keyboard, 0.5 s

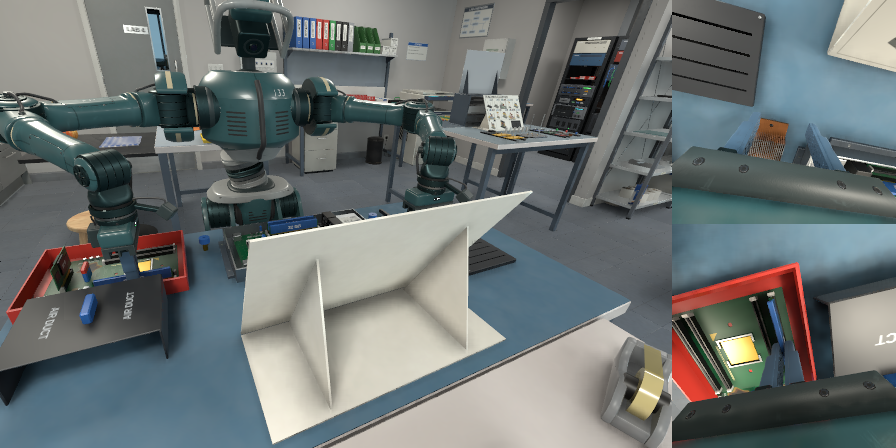R -373 380 508, -1 100 1, 43 1 -90, 5. L 229 363 691, -1 100 1, -90 0 -43, 63. Base. Camera 419, 2 44 90, 100 -5 0

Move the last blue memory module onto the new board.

R> d7 r53 w3 x5
